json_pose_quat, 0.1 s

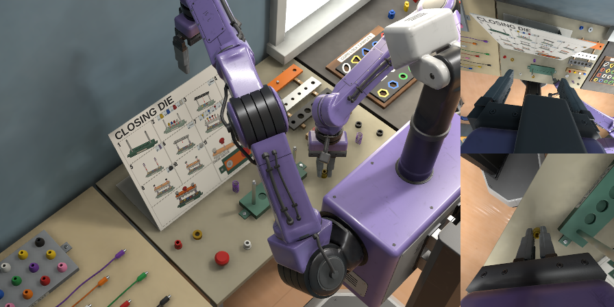R 334 -131 33, -12 12 -98, 71 71 0, 15. L 569 60 436, 0 0 -100, 0 -100 0, 94. Base. Camera -234 704 1496, 43 -39 -81, -69 -72 -2
{"right": {"position": [0.334, -0.131, 0.033], "rotation": [0.081, -0.380, -0.921, -0.033], "gripper": 0.015}, "left": {"position": [0.569, 0.060, 0.436], "rotation": [0.000, -1.000, 0.000, 0.000], "gripper": 0.094}, "base": [0.000, 0.000, 0.000]}

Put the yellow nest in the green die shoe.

{"right": {"position": [0.335, -0.095, 0.077], "rotation": [0.080, -0.407, -0.909, -0.035], "gripper": 0.000}, "left": {"position": [0.569, 0.060, 0.437]}}
